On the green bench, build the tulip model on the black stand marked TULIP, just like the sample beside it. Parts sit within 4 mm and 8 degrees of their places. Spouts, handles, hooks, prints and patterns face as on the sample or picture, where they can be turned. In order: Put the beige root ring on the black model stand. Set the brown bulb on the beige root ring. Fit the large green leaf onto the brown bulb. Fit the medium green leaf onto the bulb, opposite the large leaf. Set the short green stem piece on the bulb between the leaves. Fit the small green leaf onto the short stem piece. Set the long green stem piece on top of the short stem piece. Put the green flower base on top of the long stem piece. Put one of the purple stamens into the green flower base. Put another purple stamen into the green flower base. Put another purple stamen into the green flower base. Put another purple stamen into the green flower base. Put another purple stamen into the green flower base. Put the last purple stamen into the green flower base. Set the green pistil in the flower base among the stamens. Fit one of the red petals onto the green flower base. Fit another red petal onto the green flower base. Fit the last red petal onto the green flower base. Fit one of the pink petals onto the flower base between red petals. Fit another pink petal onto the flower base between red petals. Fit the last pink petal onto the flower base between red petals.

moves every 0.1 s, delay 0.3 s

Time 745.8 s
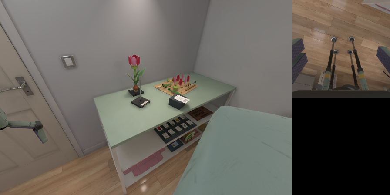C533 R422565284501600500564499577120e418541202 E450532

hold
B500499500
B500497500
B500494501
B500490501
B500487501
B500484501
B500481502
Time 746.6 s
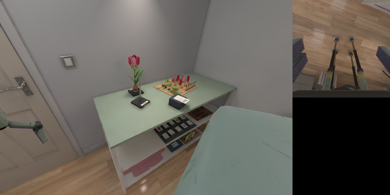C533 R422566284501600501564499577120e418541202 E450532

B500479502
B499476502
B499473502
B500471502
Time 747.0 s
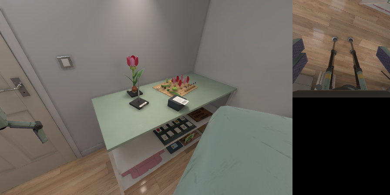C533 R422566284501600501564499577120e418541203 E450532

B500468503
B500466503
B500464503
B500462503
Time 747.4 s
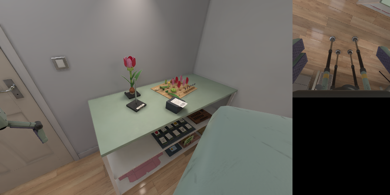C533 R422565284500600501564499577120e418541202 E450532

B500459504
B499458504
B499457504
B500457504
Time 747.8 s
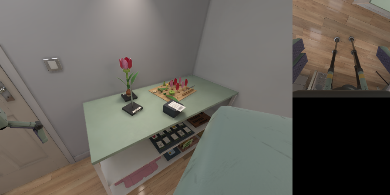C533 R422566284501600501564499577120e418541202 E450532

B500456504
B500455503
B499454503
B500455504
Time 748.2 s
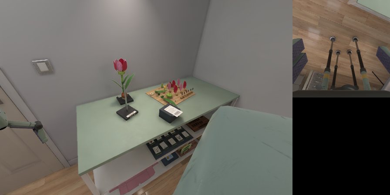C533 R422565284501600501564499577120e418541202 E450532

B500454504
B500454504
B499454504
B499455504
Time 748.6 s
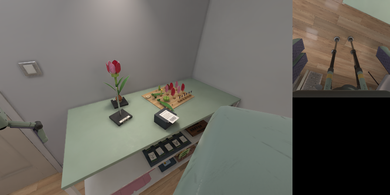C533 R422565284500600500564499577120e418541202 E450532

B500457504
B500458504
B500459504
B500459503
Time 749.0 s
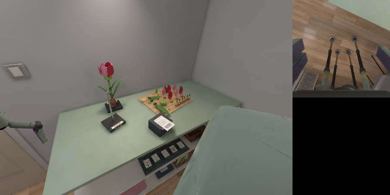C533 R422565284501600501564499577120e419541204 E450532

B500462503
B499464503
B499465503
B500468503
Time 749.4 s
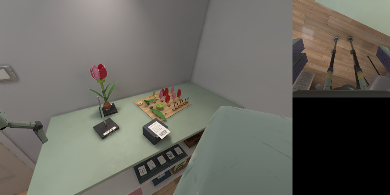C533 R422565284500600500564499577120e418541202 E450532

B500470503
B500473502
B500476502
B500479502
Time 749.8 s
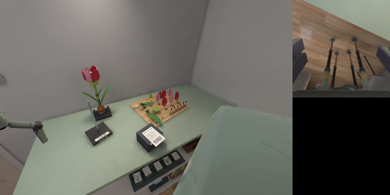C533 R422565284500600500564499577120e417541202 E450532

B500481502
B500484501
B500487501
B499490501
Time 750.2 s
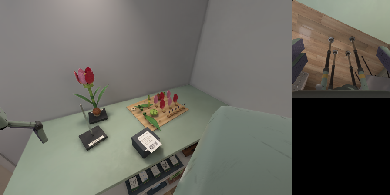C533 R422565284500600500564499577120e418541202 E450532

B500493501
hold
hold
B500499500
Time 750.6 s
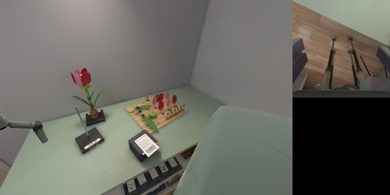C533 R422566284501600500564499577120e418541202 E450532

B499498500
B499497500
B500496500
B500495500
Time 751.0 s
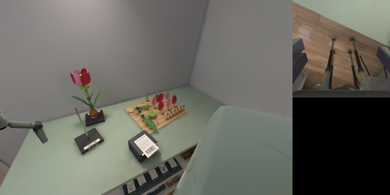C533 R422566284501600501564499577120e418541202 E450532

B500494501
B500494501
B500493501
B500492500
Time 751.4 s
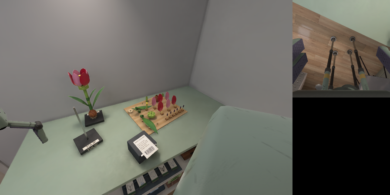C533 R422566284501600501564499577120e418541202 E450532

B500491500
B500491501
B500491501
B500491501
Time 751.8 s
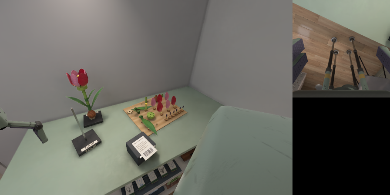C533 R422566284501600501564499577120e418541202 E450532

B500490501
B500489501
B500489501
B500489501
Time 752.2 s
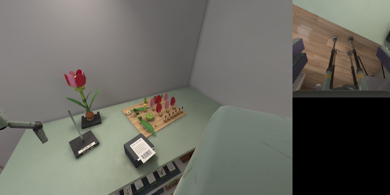C533 R422566284501600500564499577120e418541202 E450532

B500489501
B500489501
B500490501
B500490501
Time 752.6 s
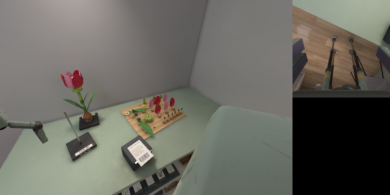C533 R422565284501600500564499577120e418541202 E450532

B500490501
B500490501
B499490500
B499491500
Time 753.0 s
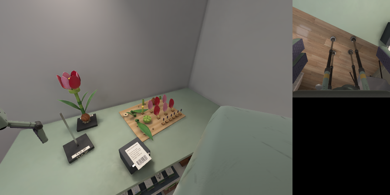C533 R422566284501600500564499577120e418541202 E450532

B500492501
B500493501
B500493501
B500494500
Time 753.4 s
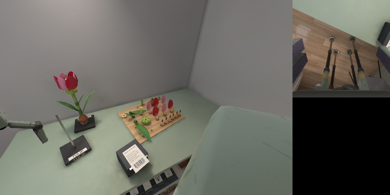C533 R422566284501600500564499577120e418541202 E450532

B500495500
B500496500
B500496501
hold
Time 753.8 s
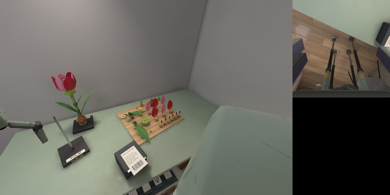C533 R422565284500600500564499577120e418541202 E450532

B500498500
hold
hold
hold
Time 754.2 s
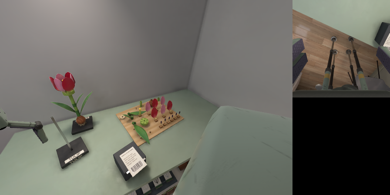C533 R422565284500600500564499577120e418541202 E450532

hold
hold
hold
hold
hold
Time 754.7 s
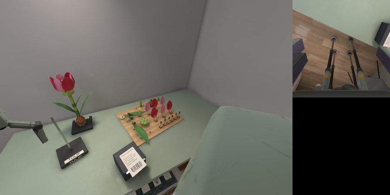C533 R422566284501600500564499577120e418541202 E450532

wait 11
B500500497
B502500488
B504499476
B506499463
B508498451
B510498441
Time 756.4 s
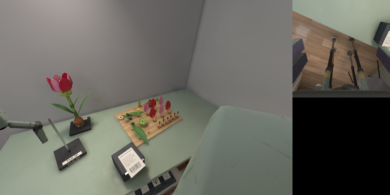C533 R422565284501600501564499577120e418541202 E450532

B511498435
B511498430
B511498427
B512498426
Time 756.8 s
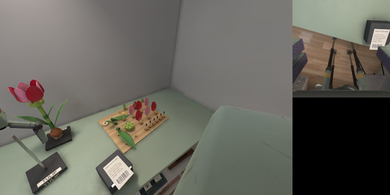C533 R422566284501600500564499577120e418541199 E450532

B512497429
B511497431
B510498438
B508499446
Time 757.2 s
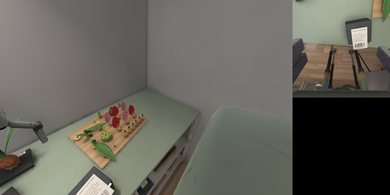C533 R422565284500600500564499577120e418541198 E450532

B507499456
B505499468
B503499482
hold
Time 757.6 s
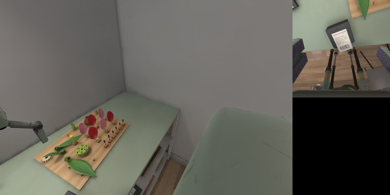C533 R422566284500600500564500577120e418541200 E450532

hold
B500500500
E510500
E533500
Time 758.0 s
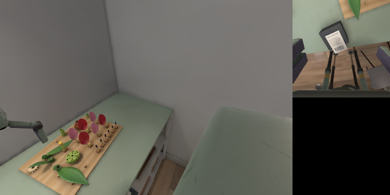C533 R422566284500600500564500577120e418541202 E450532

E566499
E600498
E626498
E642498
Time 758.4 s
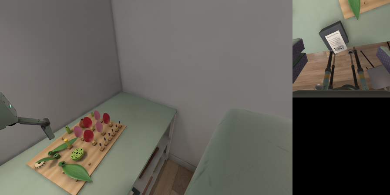C533 R426566290501600500569499572120e416541208 E454532

E645498
E635498
E614498
E583499
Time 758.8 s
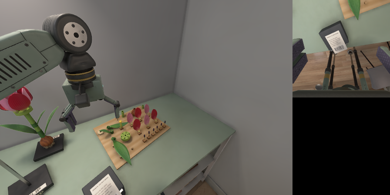C532 R468566319501600500596499527120e417541253 E484532

E549499
hold
hold
hold
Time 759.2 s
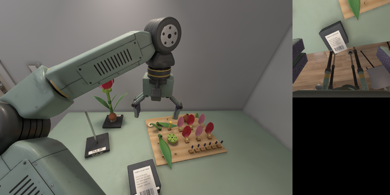C532 R512566324501600500598499481120e438541288 E511532

hold
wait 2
R510492499498499495500
R521484498495499489500
R526479497493499487500
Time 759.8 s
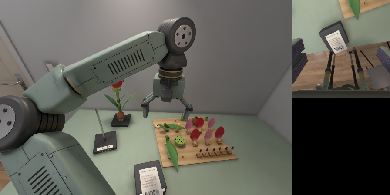C532 R517566323501600500597499476120e441541291 E514531

R525479496492499487500
R524477495491500486500e508500510
R523476494490500486500
R523473493488500486500
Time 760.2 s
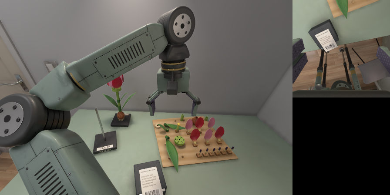C532 R524560323513599494596486477120e443542294 E514531

R523472493486501486500
R521470493484502486500
R520468492481503486500e514505517
R518465492478505487500e517506519
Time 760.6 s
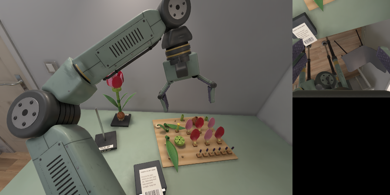C532 R534550320532592479591464482120e447542299 E514531

R515464493476506488500e519509521
R511462495473508489500e522513524
R508462497471510490500e526515526
R505463501470513491500e531518529
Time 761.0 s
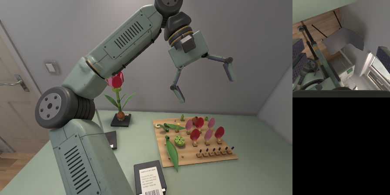C532 R543534316548572451580441492120e455545309 E514531

R502465505469516493500e535520529
R499467511467520496500e541521528
R497471515467524498500e546523527
R496476521469527498500e551525525
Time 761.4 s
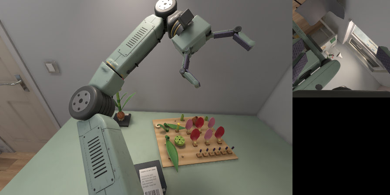C532 R546519316547543423572431506120e464550318 E514531

R495481525471530499500e555530522
R494485529473533500500e568542521
R493490532475536499500e573547515
R493497534480537497500e575542505
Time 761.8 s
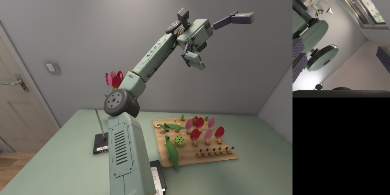C532 R545506322519499402572433514120e483559329 E514531

R492501534484538495500e574534497
R491505533488539493500e566526490
R490509534491539490500e563519485
R489512533495537486500e560513479
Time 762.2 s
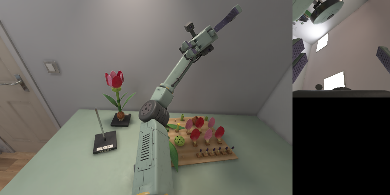C532 R542502335470465411575434500120e513575335 E514531

R488515531497536482500e559508475
R488520529500534479500e555504471
R489523530502532477500e552497468
R492527529503529475500e547491467
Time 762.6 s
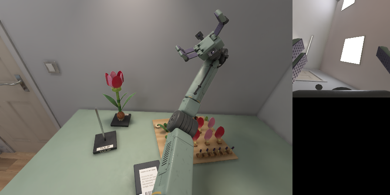C532 R538505350424464446557423471120e539583329 E514531

R495529527503527473500e542486466
R500531525504524471500e536481465
R505533523504522471500e530479469
R509533520503519471500e524479470
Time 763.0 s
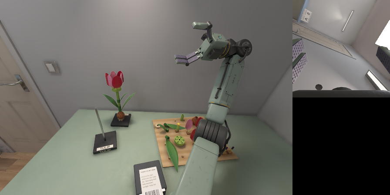C532 R534515362401493487513413453120e561582316 E514531

R512534518503517471500e519482473
R517532514503515472500e516481476
R520530512502512474500e513481476
R522528509501510475500
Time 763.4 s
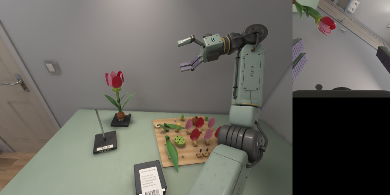C532 R537530373410538522456423454120e575572300 E514531

R524527507500510475500
R525524505500509477500e507483481
R525522503500507479500e507482479
R526520501499506481500
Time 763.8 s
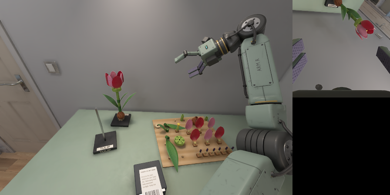C532 R544541378432564535427444461120e579567294 E514531

R526518500499505482500
R525516498498504483500
R525515497498504484500
R525514496498504484500
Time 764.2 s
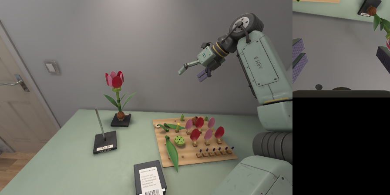C532 R555551379460582541409470470120e582560286 E514531

R523512496498503486500
R514507497498502491500
R505502499
hold
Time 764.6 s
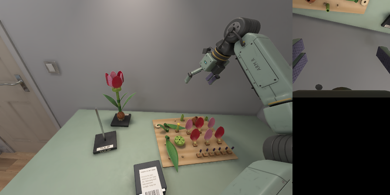C532 R566558378483590541403493476120e583558282 E514531

hold
R491518493491499506460e499501502
R483537486482498513460e499504505
R477551485477496516460e498505508
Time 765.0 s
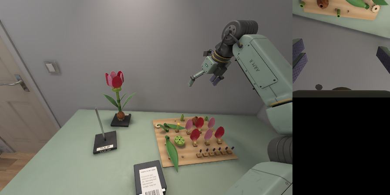C532 R570560377491592539402500478120e583556280 E514531

R473556487478493516460e498507511
R468557495485489511460e499516514
R466554507495486504461
R465547521508482495500
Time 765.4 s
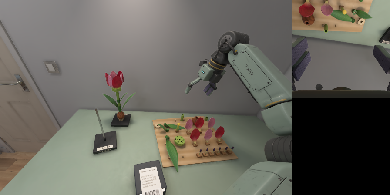C532 R564573373477595519405481477107e583558282 E514531

R465540532518479488500
R469529537524480483500
R473522539526480480500
R477516539526481478500
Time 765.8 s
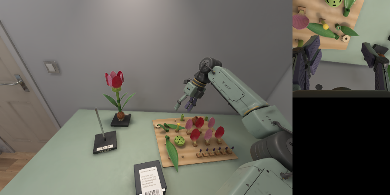C532 R548598377471595507413476456066e582567289 E514531

R476515540525481475500
R476515539523482473500
R476515536520482471500
R477518529514482469500e480499526
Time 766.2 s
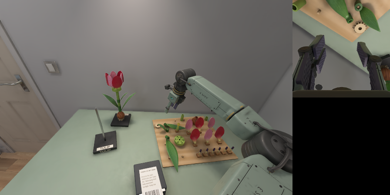C532 R536608394494593535430521432059e579568294 E514531

R476521521506483467500e474499531
R478524506495485469500e468492532
R480526490484487471500e463485531
R486526474474491478500e466489526
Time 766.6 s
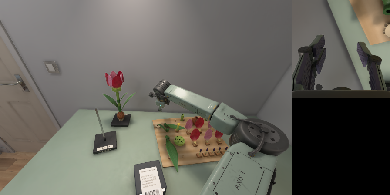C532 R527615406516581556463558427059e574567301 E514531

R489525463468495483500
R494521461468498489500
R496516464472500493500e478497514
R498509478482501497500
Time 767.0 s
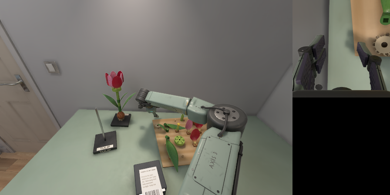C532 R518628401540582540504542409059e557563316 E514531

R499502492
R500501499499500500500
hold
R501502500
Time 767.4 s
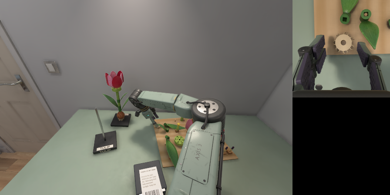C532 R516634389548587513507511401059e551562319 E514531

R505509501
R510518501500501500500
R510519501
R507514502
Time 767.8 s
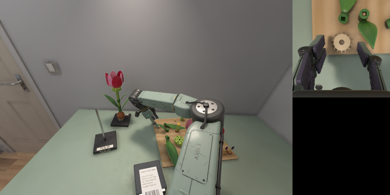C532 R517635389548587512507510401059e551563319 E514531

R504507501
hold
hold
R500499500500500500478
